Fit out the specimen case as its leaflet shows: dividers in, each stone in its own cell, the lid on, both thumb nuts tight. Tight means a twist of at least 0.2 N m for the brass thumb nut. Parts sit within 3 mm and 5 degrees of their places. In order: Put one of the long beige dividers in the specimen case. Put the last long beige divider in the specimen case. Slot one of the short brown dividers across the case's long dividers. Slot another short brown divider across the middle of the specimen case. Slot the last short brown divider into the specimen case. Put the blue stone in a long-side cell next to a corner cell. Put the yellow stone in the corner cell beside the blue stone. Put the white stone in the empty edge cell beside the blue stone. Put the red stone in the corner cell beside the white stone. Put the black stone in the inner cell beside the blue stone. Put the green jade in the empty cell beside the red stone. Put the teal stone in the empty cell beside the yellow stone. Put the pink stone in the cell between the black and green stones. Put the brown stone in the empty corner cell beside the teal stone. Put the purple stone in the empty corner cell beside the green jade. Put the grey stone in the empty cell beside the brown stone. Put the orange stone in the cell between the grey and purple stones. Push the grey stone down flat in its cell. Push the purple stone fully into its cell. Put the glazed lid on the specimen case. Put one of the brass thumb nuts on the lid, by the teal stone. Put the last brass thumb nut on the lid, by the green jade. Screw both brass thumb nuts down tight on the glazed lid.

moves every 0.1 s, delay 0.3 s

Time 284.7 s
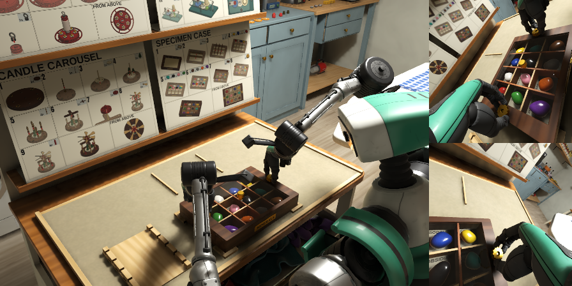C530 R548661479501600501507499600015t511532623i524564625m507561624r490543556l478542551e612594502 L499661437502600500507500400017t515469624i525437625m506436625r490457556l478458551e510635333

R499501501500519500500
R497500501500519500500t518536480m498492496
R496500502500519501500t518535481i497476490m499494497
R496500502500519501500
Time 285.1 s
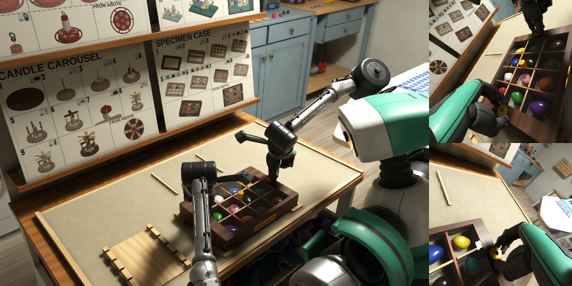C530 R549661478502600501532498595012t512533623i523564625m507557622r490543556l478542551e608595498 L499661436502600500507500400017t515469624i525437625m506436626r490457556l478458551e510635333

R496500503500517501500t519533483i495475489m500499500
Rt519531484m500501501
R496500504500504501500t520530485i495476489 Lt506465483i495520492
Rt509529486i503482493m500495497
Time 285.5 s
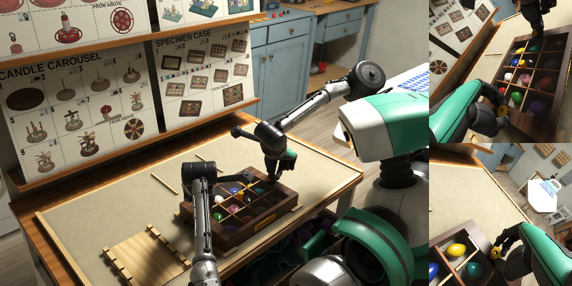C530 R549661478502600501555498584008t510535622i527564625m506554621r490543556l478542551e605596496 L499661436502600500507500400017t515468624i525437625m506436626r490457556l478458551e510635333

R495500506500501501500t508530485
hold
R499501500500500500500t510527487i500479493m499493498
R499501497t510521490i499482494m499489496
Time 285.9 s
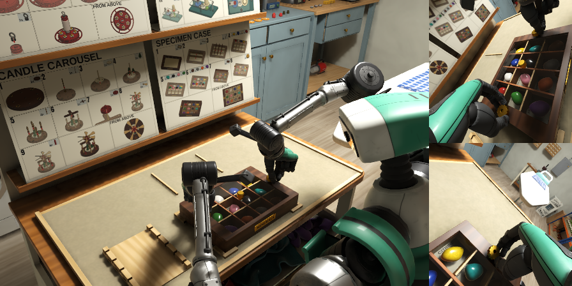C530 R550661477502600501560498580005t512537622i520562625m506553621r490543556l478542551e604596496 L499661436502600500507500400017t515468624i524437625m506436626r490457556l478458551e510635333

Rm499487495
Rt508518490i496481493m500485493
Rt508519489
R499500500500500500500i498480492m500484493
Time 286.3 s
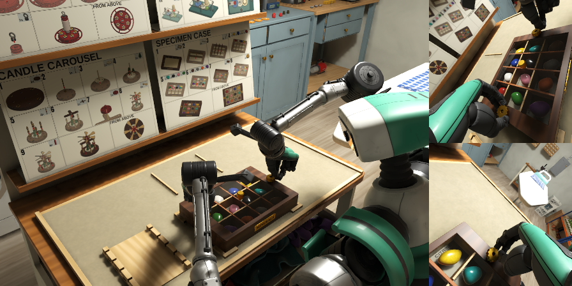C530 R551661478503600502561497580000t511551618i523558625m505557623r490543556l478542551e604596497 L499661437502600500507500400018t515469624i524437625m506436626r490457556l478458551e510635333

Rt508520489
Ri496481492m498484492
Rt505520488m495482491
R496500497i496483492 Lt507463482i497519492m499520490
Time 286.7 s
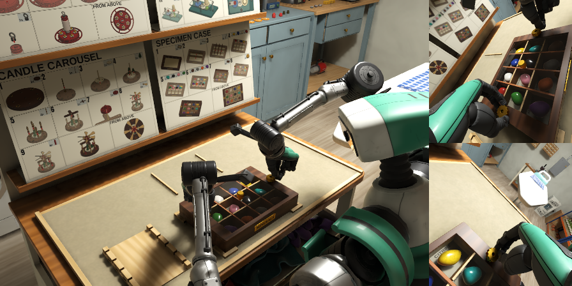C530 R551661479504600503561496579000t513551618i525555625m509557624r490543556l478542551e605596497 L499661437502600500507500400017t515469624i524437625m506436626r490457556l478458551e510635333

Ri500482492
Rt507520489
hold
R493500497499498501500t504514492i493486493m495484492r500499501l501499501
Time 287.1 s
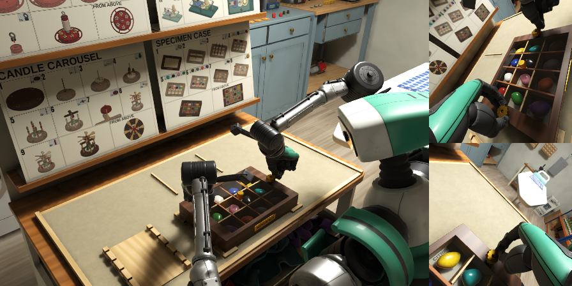C530 R551661479504600503561496579000t513552618i521554625m510558625r490543556l478542551e605596497 L499661437502600500507500400017t515469624i524438625m505437626r490457556l478458551e510635333

R489500498498495502500t501496501i494498498m496494496r500498504l500499501e499497496
R488501498t500475506i497513501m497509500r500497508l501497505e500496496 Lt507462481i497520492m501521490
R490500497499496502500t502469507i500515501m498512500r500499506l501498505
Rt504462508i501517501m500510500l500499504
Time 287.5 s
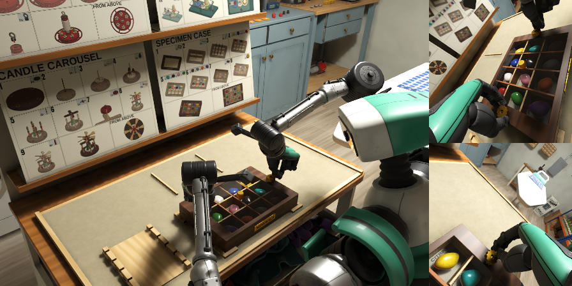C530 R551661479504600502561496579000t514553618i526553625m509558625r490543556l478542551e605595496 L499661437502600500506499400017t515469624i524438625m505437625r490457556l478458551e510635333

Rt505456508i500509500m499505500r500500502l500500502 Lt506462482i495519492m495519491
Rt507451508i499503500r500500502l500500502 Lt505463483i495517493m494518492
Rt509447507r500500502 Lt506464484i496515494
Rt511445507i500499500r500500502l500500502
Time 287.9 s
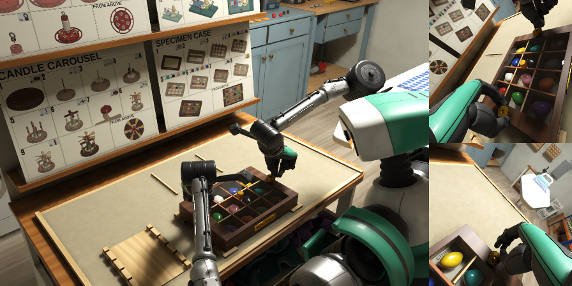C530 R550661480503600502558497581003t509552616i524570625m507570625r490541563l478539556e605595496 L499661437501600500507499400018t516471624i525439625m512437626r490457556l478458551e510634333

R491501492t513446507
Rt515448506
Rt516447505 L501500500501505499500
Rt516446505 L501500500501512499500
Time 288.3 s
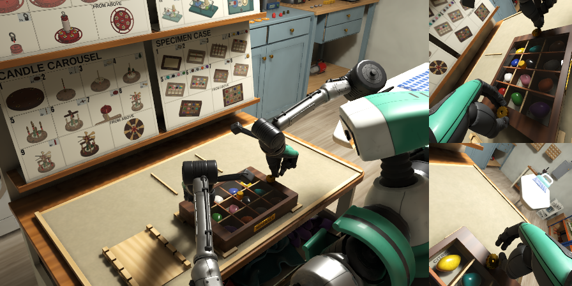C530 R551661481503600502558496582011t509545617i524571625m506570625r490541566l478539559e606594496 L499661437501600499507499400018t514471624i523439624m507437626r490457556l478458551e510635332

Rt514445504 L501500500501517499500
Rt512444504 L501500499500518499500
Rt511444503 L502500499500519499500
Rt509444503 L502500499500519499500
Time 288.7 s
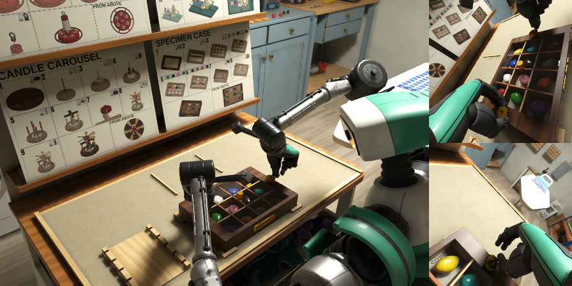C530 R551660481503600503558496582011t510544619i524571625m506570625r490541566l478539559e606594496 L499661437501600500497500400018t516471624i523439624m507437626r490457556l478458551e510634333

L502500499501516499500
Rt509444503 L502500499501512499500
Rt509445503 L500500499501508499500t501464484i498511496m498515493
Rt508446503 L499500499500507499500
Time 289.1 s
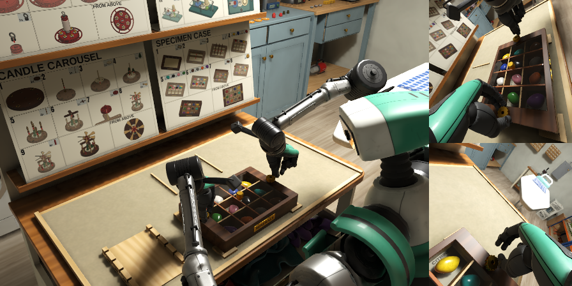C530 R551660481503600502558496582011t508544619i524571625m506570625r490541566l478539559e606594496 L499661437501600499472500404018t520471624i523440624m507439625r490457556l478458551e508633336

Rt507446503 L499500499500506499500
Rt507446503 L499500499500506499500
Rt507447503 L499500499501509499500
Rt507447503 L499500499501514500500t500465484i500510496
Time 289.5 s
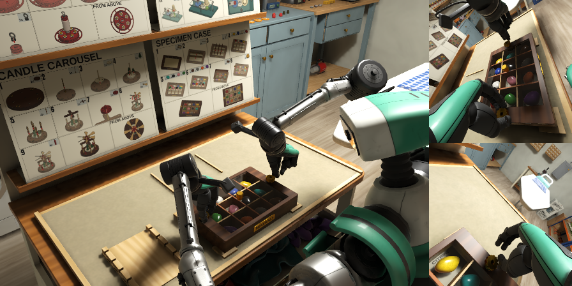C530 R551660481503600502558496582012t508543619i524571625m506570625r490541566l478539559e606594496 L500661437502600500461500408016t519471624i522442624m505439625r490457556l478458551e507633338

L499500499500518500500
Rt507448504 L499500500500519499500t497466484
Rt508450504 L499500500500519499500
Rt508496500 L499500500500519500500t495468486m501517492
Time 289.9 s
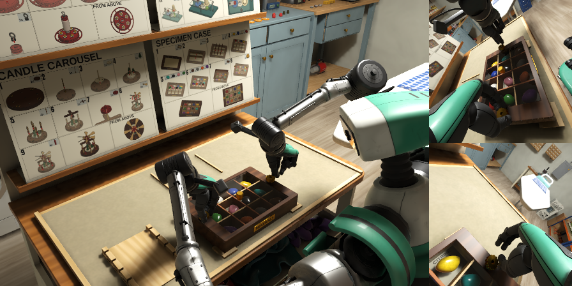C530 R551660481503600502558497582012t507543619i524571625m506570625r490541566l478539559e606594496 L500661436501600500448501415015t520470624i523442624m505439625r490457556l478458551e505632340

Rt502522501 L499499501500515501500t494473488i498508497m500519491e494494511
Rt501526501 L499499501500510500500t494470486i498511496m499522489
Rt500518500 L499499502500507500500t493470485i498509496m499521489
L498499502500506500500t493471486m502521489
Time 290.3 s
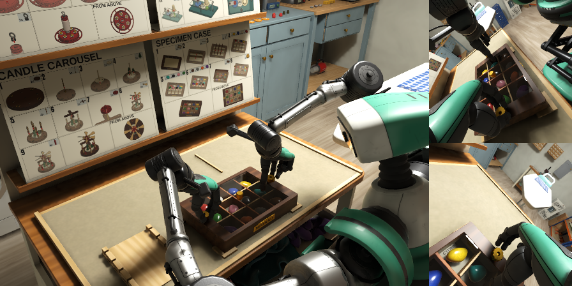C530 R548661478502600501557498582056t515500624i524571625m506570625r490541566l478539559e604595495 L499661436502600500427502431011t522465623i524443623m506436626r490457556l478458551e503631345

L498498503500506500500t491473487i499504498m504522488
L498498504501506501500t490474488m498520490
L497498505501509501500t490476489i499502500m497519491
L496499505501513501500t497477489i499507498m503518492
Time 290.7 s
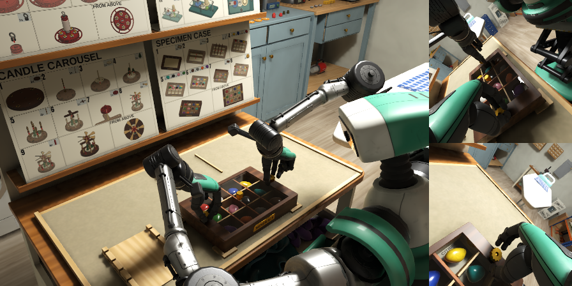C530 R548661478502600501557498582033t516522625i524571625m506570625r490541566l478539559e605595495 L500661435503600499421502439006t522463622i522447622m509437625r490457556l478458551e502630347

L496499505500516500500
L497498504500518500500t495481491e494493517
L497498503500518500500t493484493i498507498m498516494
L496499503501518501500t491489496i499506498m498513495
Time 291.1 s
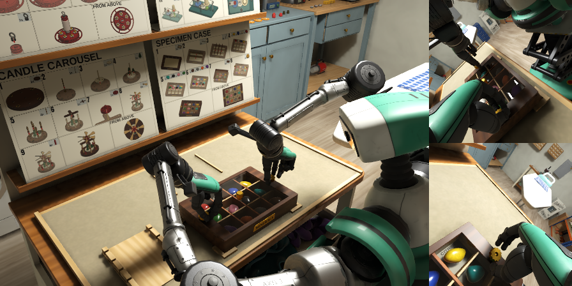C530 R548661478502600501557498582033t516522625i524571625m506570625r490541566l478539559e605595495 L500661435502600500414502450000t525457621i522446623m504439625r490457556l478458551e501629350

L496499503501518501500t490493498i499504499m498510496
L496499503501518501500t489498500i500503499m500508497
L496499503500518500500t488502501i500501500m500506498
L496499503500518500500t488505502i500501500m500504498
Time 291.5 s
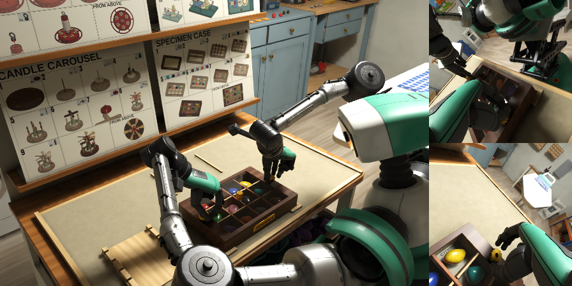C530 R548661478502600501557498582033t516522625i524571625m506570625r490541566l478539559e605595496 L500661436503600500403503477000t528454620i523445624m506442625r490457556l478458551e499628358

L497499503500518501500t488507502i500501500m500504498r500500501e498493516
L497499504501518501500t487508503i499500500m500504499r500501502l501501502
L497499504501515501500t487509503i500499500m500503499r500501503
L498499504500511500500t487510503r500501504l501501503
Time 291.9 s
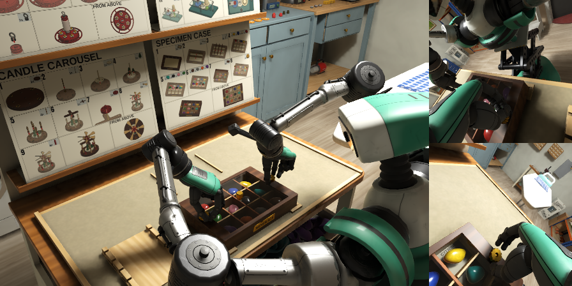C530 R548661478502600501557498582033t516522625i524571625m506570625r490541566l478539559e605595496 L500661435503600500400503502000t528454620i523443625m506442626r490457556l478458551e498627364

L498499505500508500500r500501504l500501503
L498499505500507501500m500502499l500501503
L500500501500499500500t487510504i500501500m500503499r500501502
hold
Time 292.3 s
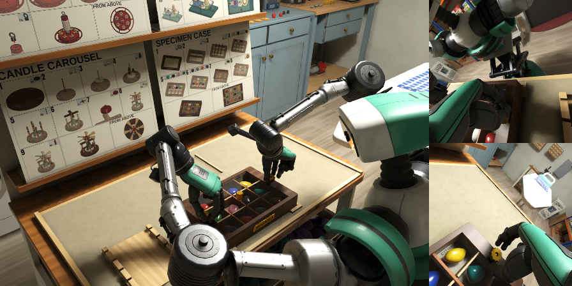C530 R548661478502600501557498582033t516522625i524571625m506570625r490541566l478539559e605595495 L500661435503600500402503520000t528454620i523442625m506442626r490458559l479459553e497626367

hold
Lt489507503i500501500
hold
L500500501500500500500
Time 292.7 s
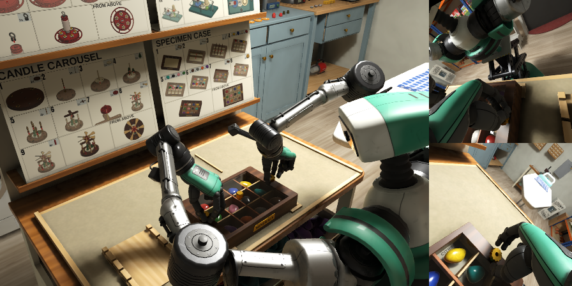C530 R548661478502600501557498582033t516522625i524571625m506570625r490541566l478539559e605595495 L500661435503600499402504521000t527455621i524442625m506443626r490459562l478460556e497626367

hold
Li500501500m500503499
hold
Lt491506502
L499501503500499500500t491507502i500499500m500501500
L498501504500498501500t490513502i500494500m500494500r500500502l500500502
L498501505t490519502i500488500m500488500
L498501504501499501500t490521502i500488500m500487499r500501503
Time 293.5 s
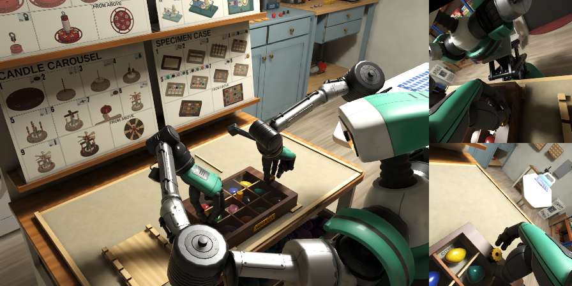C530 R548661478502600501557498582033t516522625i524571625m506570625r490541566l478539559e605595495 L501661434504600499402504521000t525456622i524443625m507443626r490459562l478460556e497626367

Lt488525503r500500502l500500502
Lt486528504r500500502
L497501505500500500500t484529504l501500501
Lt482530503
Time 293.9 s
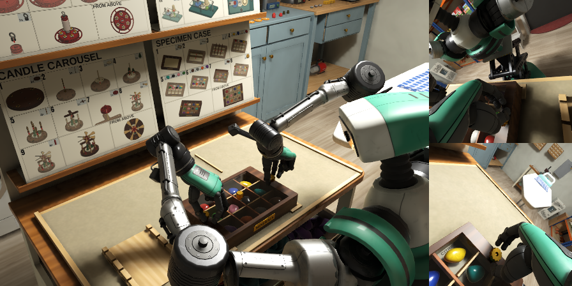C530 R548661478502600501557498582033t516522625i524571625m506570625r490541566l478539559e605595495 L501661434503600499402503519015t525460620i524430625m507430625r490460565l478461558e498626366

L500502503t487515499
R499499500500499500500 L499500502500499500500t502495500
R496498500500497500500 L496500505500497500500t507488500
R495498500500492500500 L495501506500492500500t508487500
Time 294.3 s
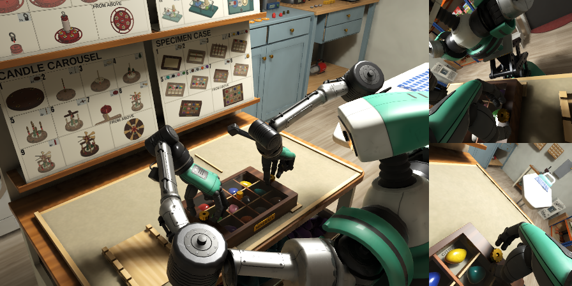C530 R548661479502600501557498582033t515522625i524571625m506570625r490541566l478539559e605595496 L500661436503600499402504519047t508491624i524429625m507429625r490460566l479460559e497626367

R497499500500486500500 L498501504500486500500t504493500
R500499500500476500500 L500500500500476501500
R501499499500464500500 L501499499499464501500e506502469
R501498499500455500500 L501499499499455501500
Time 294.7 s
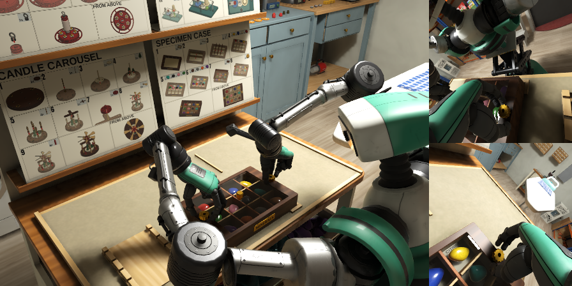C530 R546661479502600501548498588033t515522625i524571625m506570625r490541566l478539559e605595496 L498662438504600499400504508034t514479624i524429625m507429625r490460566l479460559e497627367

R501499500500451500500e531498522 L501500500499450501500
R501499500500451500500 L500500500500450501500
R501499500500452500500 L500499500500452500500
R501499500500465500500 L501499499500465500500
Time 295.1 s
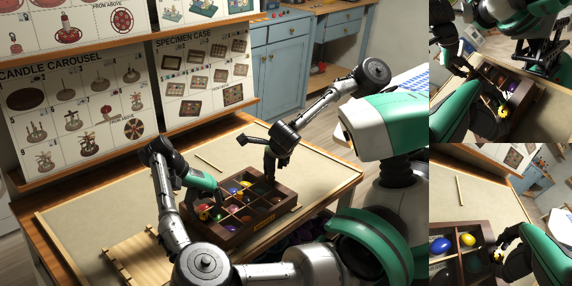C530 R547661479502600501490499600033t515522625i524571625m506571625r490541566l478539559e615594503 L499662438503600498413501451033t515478624i524429625m507429625r490460566l479460559e500629353

R501499500500483500500 L501499500501483500500
R500500500
hold
hold
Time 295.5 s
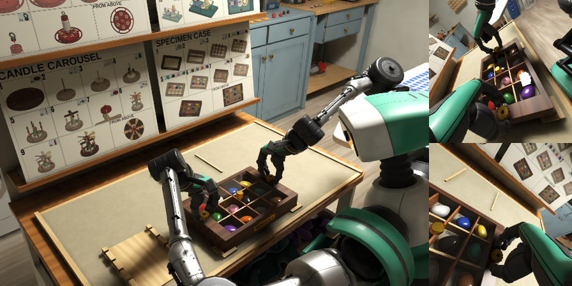C530 R547661479502600502444500583033t515522625i524571625m506570625r490541566l478539559e625597511 L499661438503600499446501416033t515478624i524429625m507429625r490460566l479460559e504632342

hold
hold
R500499501
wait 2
R501500500
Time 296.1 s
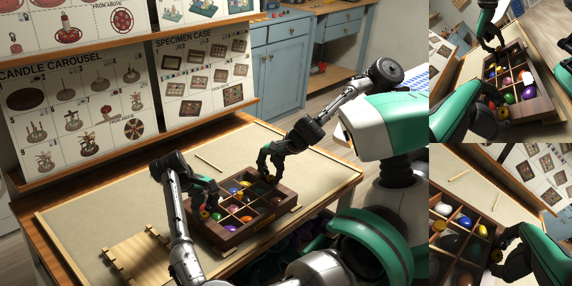C530 R547661479502600502444500583033t515522625i524571625m506570625r490541566l478539559e625597511 L499661438503600500447501415033t515478624i524429625m507429625r490460566l479460559e505632342

hold
R501500499500502500500t500504500i500497500m500497500 L500499499499498500500t500498500i500503500m500503500
R501500498500508500500t500510500i500491500m500491500e495494494 L500498497499491501500t500492500i500509500m500508500
R502501498500512500500t500512499i500488500m500488500 L500497495500486502500t500489500i500512500m500511500
R502500498500509500500t500505498i499499499m500499499l501500500 L501498496500490502500t500489500i500505500m500507500
Rt501515495i499496498m500497497r500500498l501500499 Lt501500500m499501500
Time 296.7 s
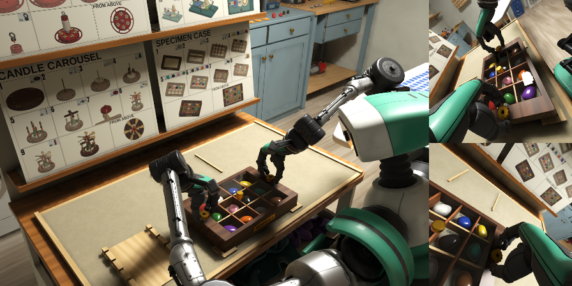C530 R547661479502600501446500584030t515524625i524569625m506569625r490541566l478539559e625597510 L498661437503600499449501414031t515477624i524431625m507431625r490460566l479460559e505632341

Rt503527489i497489495m500490494r500500497l501500497 Lt502489496i498509497m499508496r500500498l500500499
Rt504531487i498485495m500486494 Lt504476490i497515494m499514493r500500497l500500497
Rr500500497 L500499499t505468486i497519493m499518492
Rt503531487i498483494m499485494r500500497l500500498 Lm499517492r500500497
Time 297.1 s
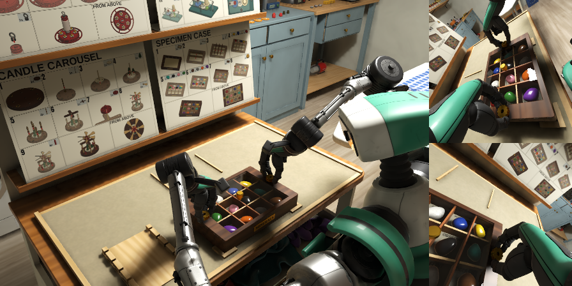C530 R547661478502600501455500589020t515530624i524565625m506564624r490541565l479539559e623596509 L498661437501600499459500409021t514471625i524435626m506435626r490460566l479460559e506632338

Rl500500498 Lt505468486i497519493m499518492r500500497l501500498
Ri497483494r500500497l500501498 Ll501499498
Lr500500497l501499498
Rm500487494r500501497l500501498 Ll500500498
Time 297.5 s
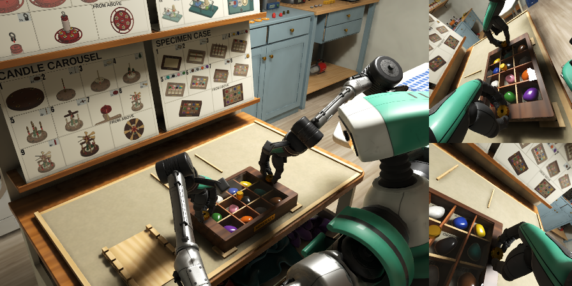C530 R548661478502600501455500589017t516531624i524564625m506563624r490540561l479539555e623596509 L499661436502600499459500409018t514469624i524437625m505436625r490460563l479460557e506633338

Lr500500497l500500498
hold
Rr499501498l500501498 Lr499499498l500499498
hold
R501500500500502500500
R500500500500507500500 Li497520493r500499499l500499499
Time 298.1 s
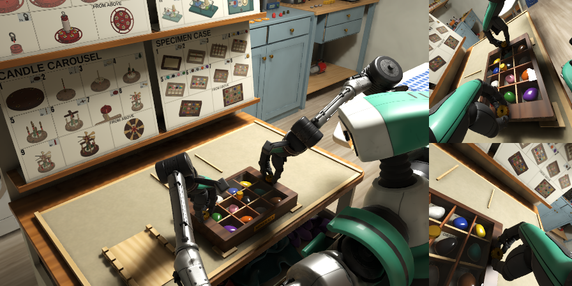C530 R547661478502600501455500589017t516531624i524564625m505562624r490542557l478541552e623596509 L499661436502600499459500409017t514469624i524437625m505436625r490459558l479459552e506632338

R500500500500513500500
R501500500500516500500
R501500500500516500500 Lr500498499
R501500500500516500500e490496490
R501500500500515500500
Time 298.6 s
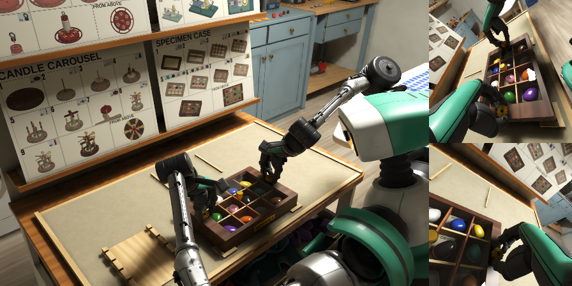C530 R547661478502600501466500594017t514531624i524564625m505562624r490542556l478542551e619595507 L498661436502600499459500409017t514469624i525437626m505436625r490458557l478458551e506632338

R501500500500510500500
hold
Rt511531487r500501499
hold
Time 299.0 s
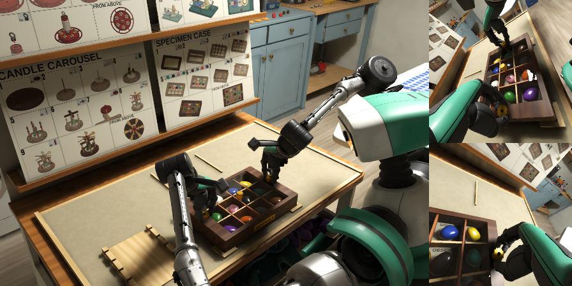C530 R547661478501600501487499599016t510531623i525563624m505564624r490542556l478542551e616594503 L498661436502600499459500409017t514469624i525437626m505436625r490457556l478458551e506633338

R502500500500501500500
R502500500500505500500
R502500500500509500500t512531486m501485493
R502500501500511500500
R501500501500511500500
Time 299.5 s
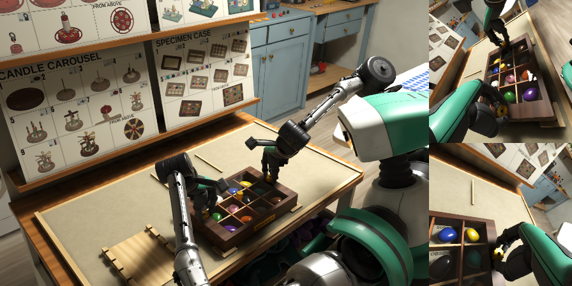C530 R547661478501600501489499599016t510531623i525562624m505563624r490543556l478542551e615594503 L498661436502600499459500409017t514469624i525437626m505436625r490457556l478458551e506633338

R501500500t513531486i496484494
R500499500500503500500m499487495
hold
Rt513531486i496482493 Li496520492
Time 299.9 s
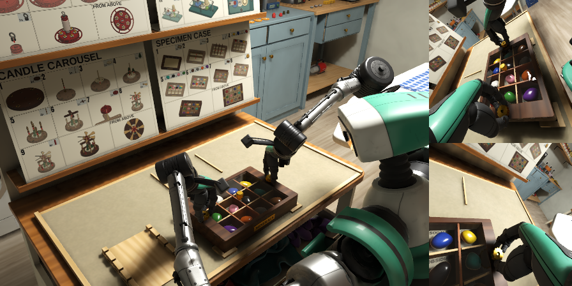C530 R548661478501600501503499600016t510532623i525563625m507562624r490543556l478542551e613594502 L499661436501600499459500409017t514469624i525438626m505436625r490457556l478458551e506633339

R499500500500501500500
R499500500500505500500
R499500500500509500500t514532486
R499500500500511500500
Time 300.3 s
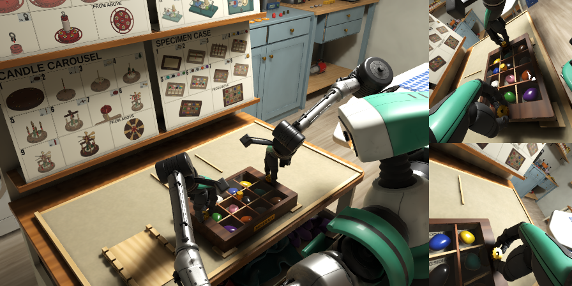C530 R548661478502600501505499600016t511531623i524564625m507561624r490543556l478542551e612594501 L499661436502600499459500409017t514469624i525438626m505436625r490457556l478458551e506633338

R499500500500510500500
R499500500500507500500
Rt516532485
hold
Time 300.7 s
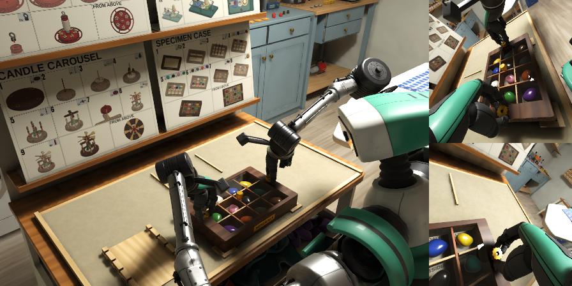C530 R548661478502600501517498598015t511532623i524564625m507561624r490543556l478542551e610594500 L499661436502600499459500409017t514469624i525438626m505436625r490457556l478458551e506633338

Rt518532485
R499500500499501501500
R499500500499505501500e498498496
R499500500500509500500 Li495521491m501518491
R498500500500512500500
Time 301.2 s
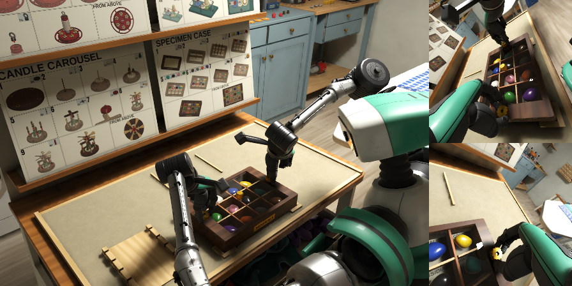C530 R548661478502600501520499598015t511532623i524564625m507561624r490543556l478542551e610594500 L499661436502600499459500409017t514469624i525438626m505436625r490457556l478458551e506633338

R496500501500511501500t517532485i497480492m499494496
R496500502500507501500 Lt506468486i498520492m499517492
hold
Rm499497499
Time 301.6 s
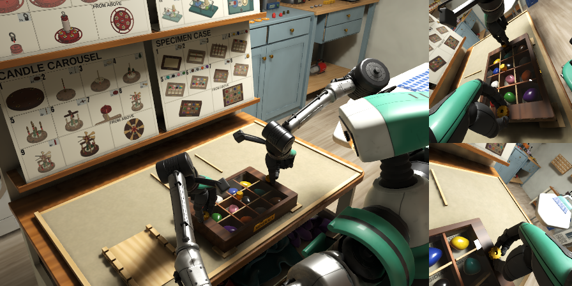C530 R549661478502600501533499594012t512532623i523564625m506556622r490543556l478542551e608594498 L499661436501600499459500409018t514470624i522438626m507436625r490457556l478458551e506633339

hold
R499500500500500500500
hold
Ri497479491m501500500
Rt516529486i497479492m501497498
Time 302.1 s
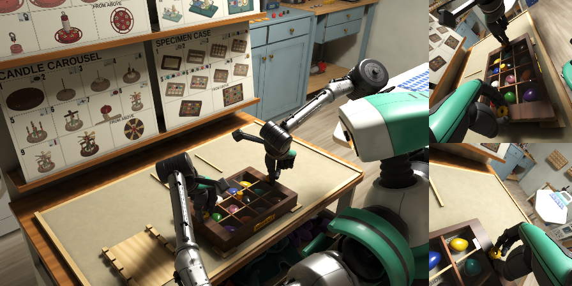C530 R549661478502600501535498594012t512533623i523564625m505555622r490543556l478542551e608594498 L499661436501600499459500409018t514470624i524438626m508436625r490457556l478458551e506633339

R500500500500500500500
hold
Rt513527488i499480493 Lt507468486
hold
